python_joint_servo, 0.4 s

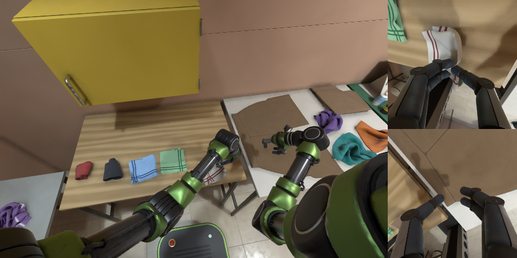R joints 46 6 106 50 -106 90, 451 -459 909, 21 -1 -98, -54 -84 -11, 30, tips 0 -24 145, 12 23 147, -12 23 147. L joints -50 25 73 15 -80 140, 428 -202 856, 0 27 -96, 0 -96 -27, 0, tips 0 6 143, 12 -7 145, -12 -9 146. Torso joints 658. Base. Head -9 54. Camera 105 -14 1654, 57 -9 -82, -15 -99 0
right.servo_j([0.804, 0.103, 1.844, 0.870, -1.851, 1.576])
right.gripper.move(0.030)
right.move_thumb(0.000, -0.024, 0.145)
right.move_index(0.012, 0.023, 0.147)
right.move_middle(-0.012, 0.023, 0.147)
left.servo_j([-0.875, 0.443, 1.277, 0.269, -1.389, 2.441])
left.gripper.move(0.000)
left.move_thumb(0.000, 0.006, 0.143)
left.move_index(0.012, -0.007, 0.145)
left.move_middle(-0.012, -0.009, 0.146)
torso.move(0.658)
base.move(0.000, 0.000, 0.000)
head.move(-0.152, 0.951)

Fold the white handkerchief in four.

right.move_thumb(0.000, -0.024, 0.146)
left.servo_j([-0.922, 0.549, 1.048, 0.216, -1.317, 2.463])
left.move_thumb(0.000, -0.001, 0.140)
left.move_index(0.012, -0.002, 0.142)
left.move_middle(-0.012, -0.002, 0.143)
head.move(-0.152, 0.949)
